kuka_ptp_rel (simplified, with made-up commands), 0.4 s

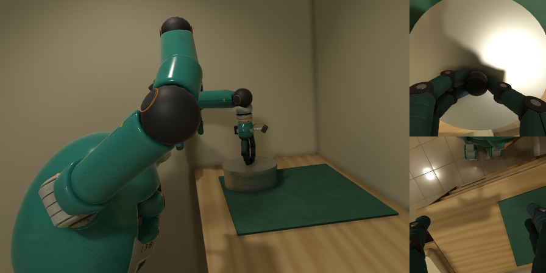R joints 142 50 -48 107 -47 115 -164, 299 -54 312, 0 0 -100, 0 100 0, 126, tips 0 -75 146, 12 74 147, -12 74 147. L joints 109 118 -73 120 -71 91 -69, 377 428 103, 1 2 -100, -13 -99 -2, 19, tips 0 19 145, 12 -19 147, -12 -17 146. Torso joints 378. Base. Camera 531 -819 476, -24 95 -21, 97 22 -10

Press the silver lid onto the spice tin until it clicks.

R: PTP_REL {A1 0.00, A2 -0.12, A3 -0.07, A4 -0.14, A5 -0.09, A6 0.03, A7 -0.06}
L: PTP_REL {A1 -1.72, A2 0.14, A3 -1.36, A4 0.88, A5 -1.21, A6 -2.92, A7 -0.09}
L: GRIP(4.2)
